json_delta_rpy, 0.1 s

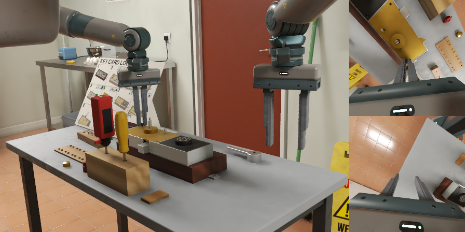R 516 -313 143, 0 0 -100, -34 94 0, 56. L 529 221 98, 0 0 -100, -87 50 0, 8. Base. Camera -209 -780 417, 64 73 -24, 74 -67 -5

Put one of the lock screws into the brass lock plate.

{"left": {"position": {"x": 0.0, "y": -0.3, "z": -0.4}, "grip": 0.00}}
